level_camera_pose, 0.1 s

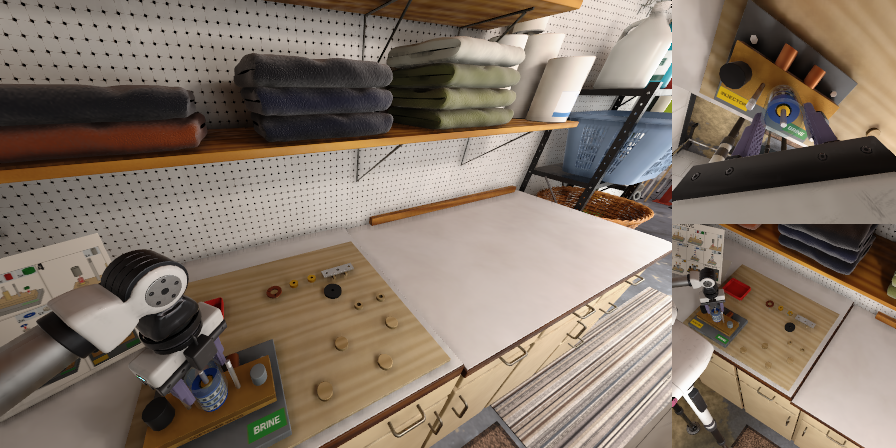R -227 421 198, 0 100 0, 37 0 93, 54. Base. Camera 557, 0 51 86, 100 0 0
R443605299500600500537500593054 B500500500

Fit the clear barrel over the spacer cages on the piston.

R443606299500600500537500593041
